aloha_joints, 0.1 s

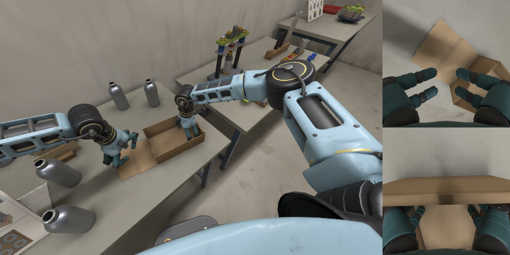R joints 93 24 -117 81 -83 64 42, 514 -116 16, 0 0 -100, -98 -21 0, 87, tips 19 -52 131, 19 52 131, -19 52 131, -19 -52 131. L joints 99 47 -111 116 -95 67 32, 437 138 87, 11 -10 -99, 79 -59 15, 28, tips 19 22 109, 19 -22 108, -19 -22 108, -19 23 109. Torso joints 657. Base. Camera 122 -20 571, 59 -18 -79, -28 -96 0
[1.724, 0.826, -1.937, 2.024, -1.659, 1.161, 0.560, 0.25, 0.019, 0.022, 0.109, 0.019, -0.022, 0.108, -0.019, -0.022, 0.108, -0.019, 0.023, 0.109, 1.616, 0.421, -2.051, 1.408, -1.443, 1.123, 0.733, 0.78, 0.019, -0.052, 0.131, 0.019, 0.052, 0.131, -0.019, 0.052, 0.131, -0.019, -0.052, 0.131, 0.657, 0.000, 0.000, 0.000]

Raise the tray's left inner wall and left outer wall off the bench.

[1.710, 0.925, -1.946, 2.059, -1.655, 1.114, 0.270, 0.25, 0.019, 0.023, 0.110, 0.019, -0.022, 0.109, -0.019, -0.022, 0.108, -0.019, 0.022, 0.109, 1.598, 0.417, -2.062, 1.400, -1.456, 1.103, 0.734, 0.78, 0.018, -0.052, 0.131, 0.019, 0.052, 0.131, -0.019, 0.052, 0.131, -0.019, -0.049, 0.131, 0.657, 0.000, 0.000, 0.000]
